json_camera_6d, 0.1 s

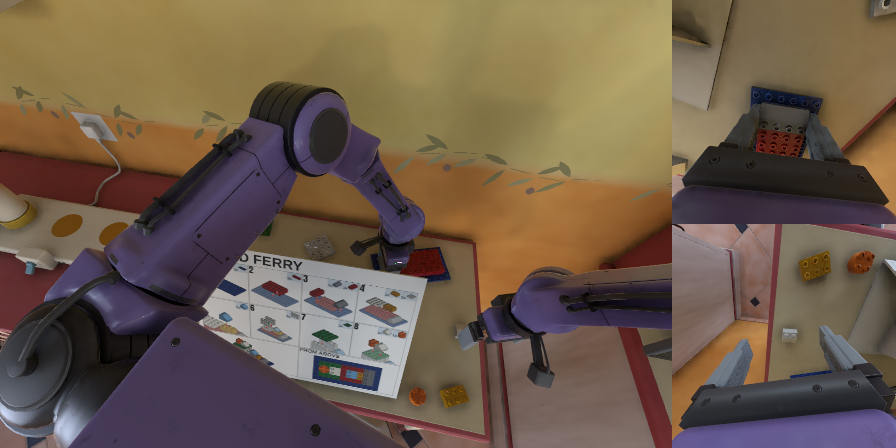R 301 222 607, 0 57 82, -99 10 -7, 94. L 130 106 795, 0 57 82, -12 -82 56, 63. Base. Camera 738, 0 -57 -82
{"right": {"position": [0.301, 0.222, 0.607], "rotation": [0.123, 0.818, -0.562, -0.992, 0.099, -0.072], "gripper": 0.094}, "left": {"position": [0.130, 0.106, 0.795], "rotation": [-0.993, 0.096, -0.069, -0.118, -0.818, 0.563], "gripper": 0.063}, "base": [0.000, 0.000, 0.000]}

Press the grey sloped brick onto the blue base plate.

{"right": {"position": [0.302, 0.221, 0.609], "rotation": [0.122, 0.817, -0.564, -0.992, 0.098, -0.073], "gripper": 0.094}, "left": {"position": [0.130, 0.106, 0.795], "rotation": [-0.993, 0.096, -0.069, -0.118, -0.818, 0.563], "gripper": 0.078}, "base": [0.000, 0.000, 0.000]}
